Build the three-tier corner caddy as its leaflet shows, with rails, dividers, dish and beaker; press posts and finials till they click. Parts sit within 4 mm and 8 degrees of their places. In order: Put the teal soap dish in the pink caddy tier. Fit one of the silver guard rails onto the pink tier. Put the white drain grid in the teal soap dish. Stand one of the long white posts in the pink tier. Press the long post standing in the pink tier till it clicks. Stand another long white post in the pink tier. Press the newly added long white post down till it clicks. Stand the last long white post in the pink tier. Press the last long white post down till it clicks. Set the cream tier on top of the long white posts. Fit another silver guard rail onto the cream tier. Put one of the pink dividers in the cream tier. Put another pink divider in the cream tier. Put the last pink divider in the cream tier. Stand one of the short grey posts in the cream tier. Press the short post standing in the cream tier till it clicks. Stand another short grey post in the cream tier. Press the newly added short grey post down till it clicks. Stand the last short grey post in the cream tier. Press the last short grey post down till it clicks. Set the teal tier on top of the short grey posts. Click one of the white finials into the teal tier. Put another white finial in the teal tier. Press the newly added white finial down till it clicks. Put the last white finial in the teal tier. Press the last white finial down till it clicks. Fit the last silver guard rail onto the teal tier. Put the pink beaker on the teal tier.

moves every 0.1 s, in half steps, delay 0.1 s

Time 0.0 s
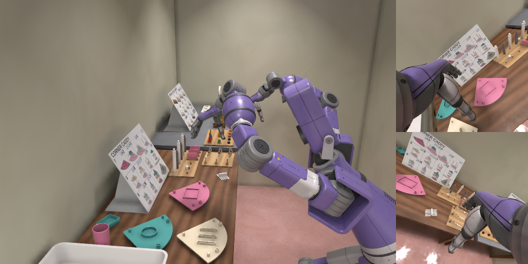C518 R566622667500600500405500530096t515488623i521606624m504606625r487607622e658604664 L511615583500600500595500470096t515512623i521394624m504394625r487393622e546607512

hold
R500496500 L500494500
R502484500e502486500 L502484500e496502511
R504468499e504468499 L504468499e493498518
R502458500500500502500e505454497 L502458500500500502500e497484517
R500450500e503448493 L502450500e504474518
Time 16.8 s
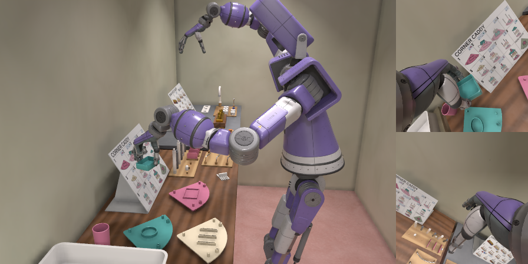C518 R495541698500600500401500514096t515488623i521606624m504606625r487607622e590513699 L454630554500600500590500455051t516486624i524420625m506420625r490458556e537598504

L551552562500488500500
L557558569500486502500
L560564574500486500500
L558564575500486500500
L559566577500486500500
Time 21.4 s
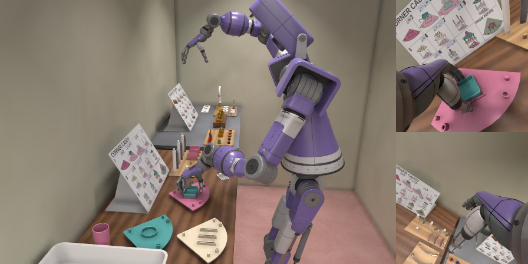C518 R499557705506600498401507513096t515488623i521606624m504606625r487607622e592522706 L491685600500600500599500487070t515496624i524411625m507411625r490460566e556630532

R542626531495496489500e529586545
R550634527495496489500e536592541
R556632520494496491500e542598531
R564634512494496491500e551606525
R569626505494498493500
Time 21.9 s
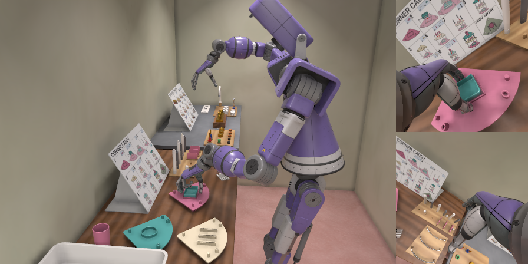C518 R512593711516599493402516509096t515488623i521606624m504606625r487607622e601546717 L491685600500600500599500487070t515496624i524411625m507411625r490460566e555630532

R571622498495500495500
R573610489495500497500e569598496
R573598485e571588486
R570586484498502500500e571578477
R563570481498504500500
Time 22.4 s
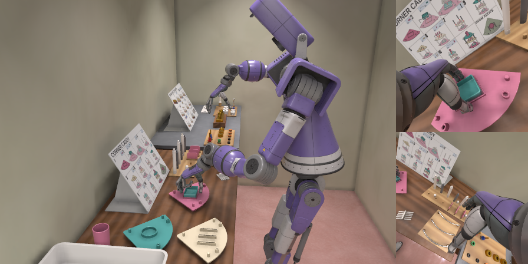C518 R532623709518598489402519508096t515488623i521606624m504606625r487607622e619573717 L491685600500600500599500487070t515496624i524411625m507411625r490460566e556630532

R557558481500504500500
R547544483500504500500
R540534485500504500500
R530524489500502502500
R521516493
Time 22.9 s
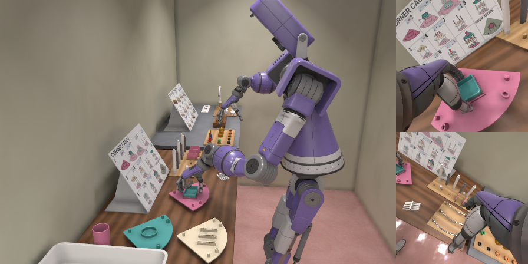C518 R546637705517598488402518512096t515488623i521606624m504606625r487607622e635588710 L491685600500600500599500487070t515496624i524411625m507411625r490460566e556630532

R509508496
hold
R500500500
hold
R500500500500502500500
hold
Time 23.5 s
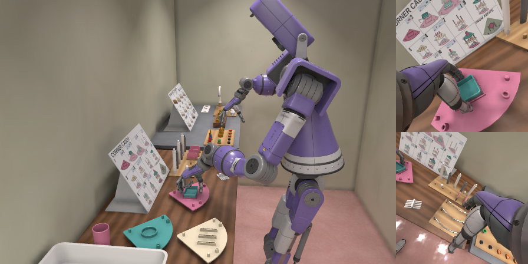C518 R548638704516598489402518512096t515488623i521606624m504606625r487607622e638590707 L491685600500600500599500487070t515496624i524411625m507411625r490460566e556630532

Ri498500500m500487500r500495501
Ri496500500m500461491r500472499
Ri495500500m501443468r501440477
Rm502452453r502440452
Ri498500500m502475459r504465451
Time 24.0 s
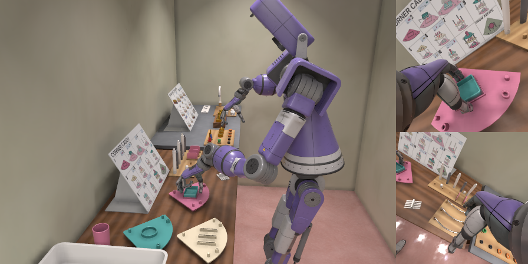C518 R548638704516598488402518512084t515488623i518606624m504568616r486576620e638590707 L491685600500600500599500487070t515496624i524411625m507411625r490460566e556630532

Rr502491466
Rm501499492
Rm500500498r500500494
R500510500t500504501i499496501 L500492500
R500532500t500510501i499490501 L500472500
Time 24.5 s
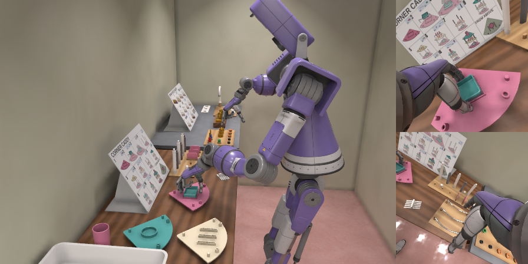C518 R548638704516598488402518512072t515488623i516605624m506544574r490540567e638590707 L491685600500600500599500487070t515496624i524411625m507411625r490460566e556630532

R502560500t500511501i500489501 L499450496
R502594500t500512500i500487497 L498430484e482486474
R500616500500502500500t500510496i500487490 L498418466498504499500
R500618500t500512488i501486483 L496428439500508498500
R500606498t500512483i501489485 L493434417500510500500
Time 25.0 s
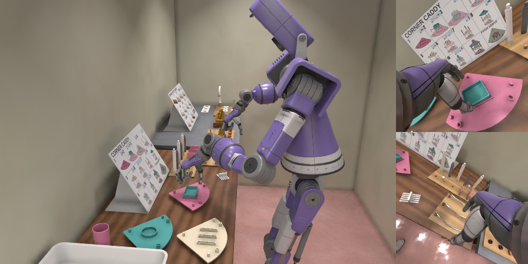C518 R548661704517598488403519513044t515505623i515584619m506544575r490541566e636595706 L491668595500600500599500485070t515496624i524411625m507411625r490460566e552625522

R501580498t500509486i501490492 L496438404500510500500
R502548500t501510492i501490498 L495438400500510498500
R500522500500500500500t501511497i501488500 L493438399500510498500
Rt502510499i501495500 L493438399500512500500e515430406
Rt501509500i501495500 L493438399500512500500
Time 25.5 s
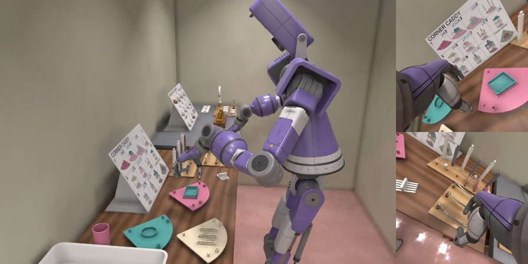C518 R548677704517598488403519513021t516520607i517569608m506544574r490541566e634600704 L490653571500600500597500476070t515496624i524411625m507411625r490460566e555615502

Rt501506500i501497500 L493438399500510498500
R500500500t500505500 L495440400500510498500
Rt499499499i500495498m500500499r500500499 L494440405500510500500
Rt500497500i500499500m500500499r500499500 L493442407500510500500
Rt500501500m501500500 L494452421500508500500
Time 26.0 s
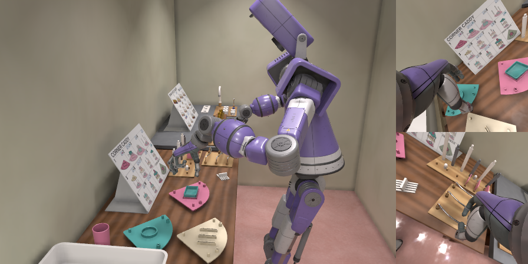C518 R548677704517598488403518513009t517529606i518562607m506544574r490541566e634600704 L488634541500600500594500465070t515496624i524411625m507411625r490460566e564588477

Rt501506498i501494498m500500499r500500499 L497464443502506500500
Rt500501500i499501500m500500501r501500500 L498478466
Rt500501500
R500500500t500499501i499504501r500500501 L499500496
hold
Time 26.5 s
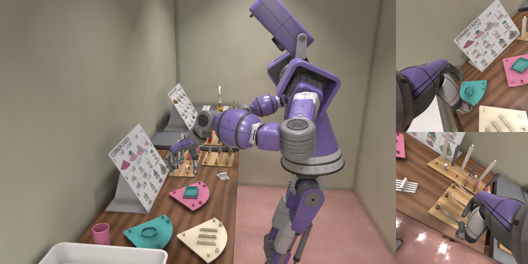C518 R548677704517598488403518513007t517531606i518562607m506543574r490540566e634600704 L487627530500600501592501462070t515496624i524411625m507411625r490460566e568580473

hold
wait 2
R500520500500498500500
R500538498t500503500i500498500
R500540498t500505500i500495500
R498530500500500502500
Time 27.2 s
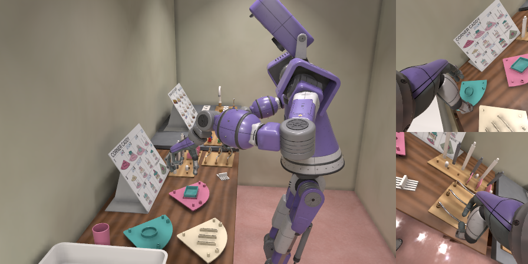C518 R548682703517598488402519512006t517532606i518562608m506543574r490540566e632603703 L487628530500600500592500462070t515496624i524411625m507411625r490460566e568580473

R500518500i501495500
Ri501495500
Rt500501500i501495500
Rt500501500i500495500
Rt500502500i500495500
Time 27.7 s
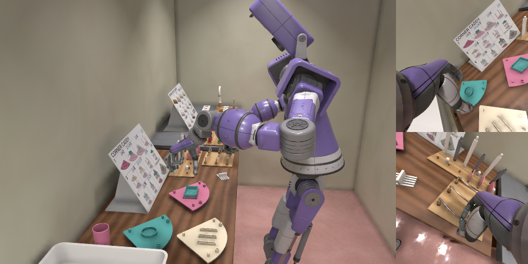C518 R548685704516598488402518512000t517536606i519555608m506543574r490540566e632605702 L487628530500600501592500462070t515496624i524411625m507411625r490460566e568580473

Rt500499499i500499499
Rt501502498i501498498m500500498r500500498
Ri501498497m500500497r500500497
Rt501504498i501496498
Rt500503499m500500497r500500497
Rm500500497r500500497
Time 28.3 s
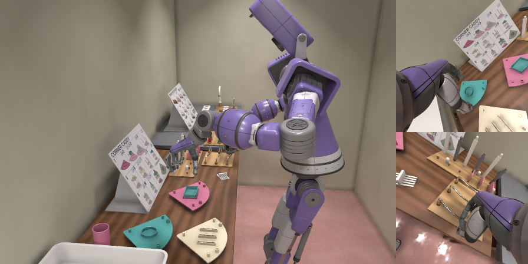C518 R548685704516598488402518512000t518537605i519553607m506543572r490540564e632605702 L487628530500600501592500462070t515496624i524411625m507411625r490460566e568580473

R500490500m500500497
R500478500m500500497r500500497
R500462500m500500497
R500450498m500500497r500501498
R495444487
